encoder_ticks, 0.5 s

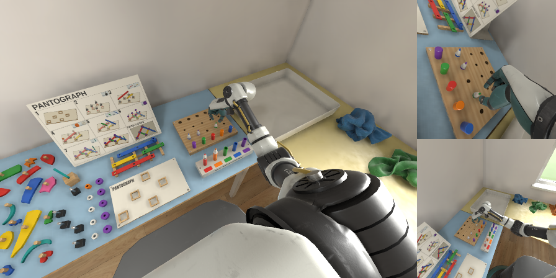R joints 24 27 84 50 -78 -39, 534 -347 84, 0 0 -100, 80 60 0, 11, tips 15 28 125, 15 65 126, 6 43 74, -10 40 66, -22 39 59. Torso joints 361. Base. Head -29 54. Camera 70 -40 702, 50 -28 -82, -48 -88 1
2323,2359,3001,2613,1161,1605,11,15,28,125,15,65,126,6,43,74,-10,40,66,-22,39,59,361,0,0,2048,1720,2657

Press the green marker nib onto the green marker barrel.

2322,2357,2996,2611,1166,1599,10,15,28,125,15,65,125,6,44,74,-10,41,65,-22,40,59,361,0,0,2048,1720,2656
